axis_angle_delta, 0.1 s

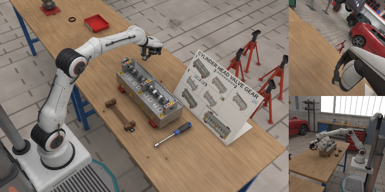R 799 145 80, 1 -1 -100, 99 16 1, 0, tips 24 53 155, 26 78 157, 9 63 92, -14 60 82, -31 58 74. Base. Camera -43 -783 1178, 43 49 -76, 75 -66 0

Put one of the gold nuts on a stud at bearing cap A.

position: -3.5 -0.6 4.2; rotation: 0.04 0.13 0.99 6.2; thumb: 0.0 0.4 -0.1; index: 0.1 -0.3 -0.2; middle: 0.0 -0.1 0.1; ring: 0.0 0.0 0.0; little: 0.1 0.0 0.0
base: 0.0 0.0 0.0
